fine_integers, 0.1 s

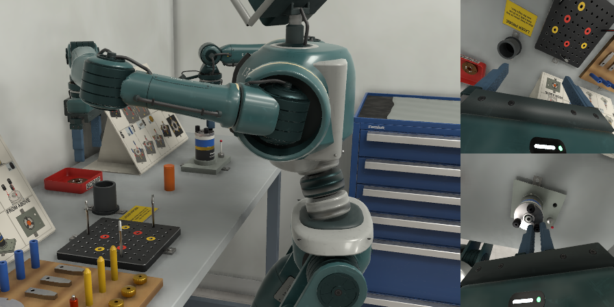R 272 -472 134, -1 -1 -100, 30 -95 0, 12. L 483 21 187, 0 0 -100, 0 100 0, 110. Base. Camera 28 1324 570, 10 -95 -28, -99 -10 1
27204,-47168,13355,31018,4708,-133,1247,48306,2124,18726,-32,31414,4,11000,0,0,0

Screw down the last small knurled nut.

27203,-47172,13357,31194,-2932,-53,47,48302,2122,18759,-30,31411,1,11000,-1,-2,0
